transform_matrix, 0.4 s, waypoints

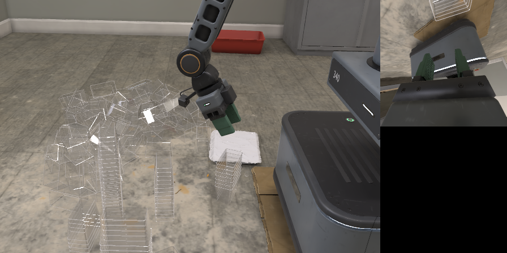R 392 -127 254, -50 8 -86, -36 -92 12, 46. Camera 491 752 681, 0 -90 -44, -100 -1 2
matrix: 0.788 -0.361 -0.499 0.392 -0.372 -0.925 0.083 -0.127 -0.491 0.120 -0.863 0.254; gripper: 0.046

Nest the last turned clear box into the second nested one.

matrix: 0.787 -0.363 -0.499 0.393 -0.375 -0.924 0.082 -0.127 -0.491 0.123 -0.863 0.260; gripper: 0.094
